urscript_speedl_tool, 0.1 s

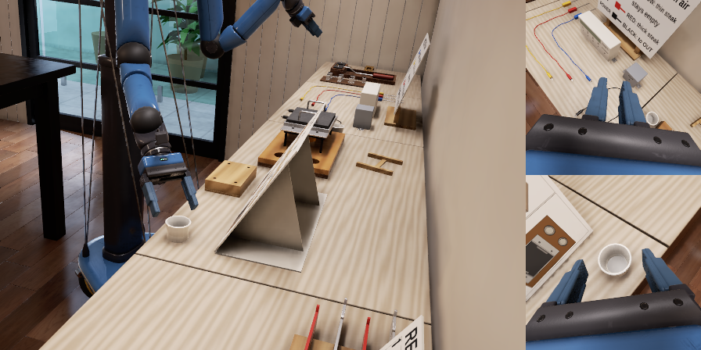R -145 535 1056, 41 64 -64, -84 0 -54, 81. L 230 252 2080, 69 64 35, 45 0 -90, 21. Base. Camera 603, 4 38 92, 100 -10 0

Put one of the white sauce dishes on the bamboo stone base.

speedl(in_tool([-0.012, -0.006, 0.079, 0.00, 0.00, 0.00]), a=5) # right
rq_move(35) # right
speedl(in_tool([0.000, 0.000, 0.000, 0.00, 0.00, 0.00]), a=5) # left
rq_move(199) # left
set_base([0.000, 0.000, 0.00])
